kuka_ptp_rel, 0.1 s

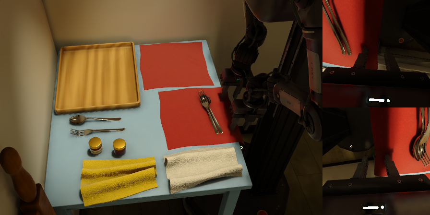R joints -13 34 -83 95 32 -55 -33, 87 -84 11, 15 0 -99, 99 0 15, 38. L joints -10 32 -86 94 33 -57 -32, 88 70 10, 16 0 -99, -99 0 -16, 38. Torso joints 943. Base. Camera 464 841 1039, -8 -65 -75, -99 12 0

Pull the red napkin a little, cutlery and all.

R: PTP_REL {A1 0.61, A2 -1.18, A3 -3.42, A4 -2.07, A5 6.61, A6 2.30, A7 -2.23}
L: PTP_REL {A1 0.74, A2 -1.18, A3 -3.73, A4 -1.91, A5 6.61, A6 1.84, A7 -2.06}
